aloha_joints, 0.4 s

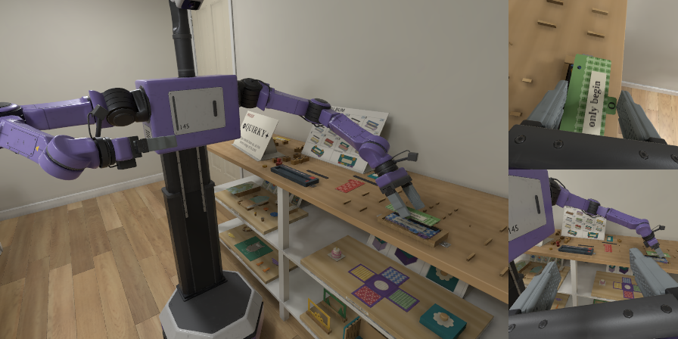R joints 136 89 35 117 150 86 -135, 371 -202 327, -18 98 -7, 95 19 23, 94. L joints 62 55 105 72 46 44 18, 702 408 79, 68 2 -73, 3 -100 0, 68. Torso joints 827. Base. Camera 1086 -372 505, -80 49 -35, 54 84 -5
[1.081, 0.964, 1.835, 1.263, 0.801, 0.760, 0.320, 0.72, 2.379, 1.554, 0.608, 2.045, 2.621, 1.493, -2.364, 1.00, 0.827, 0.000, 0.000, 0.000]

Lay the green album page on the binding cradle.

[1.069, 0.969, 1.839, 1.234, 0.857, 0.721, 0.273, 0.62, 2.380, 1.554, 0.608, 2.044, 2.621, 1.493, -2.364, 1.00, 0.827, 0.000, 0.000, -0.001]
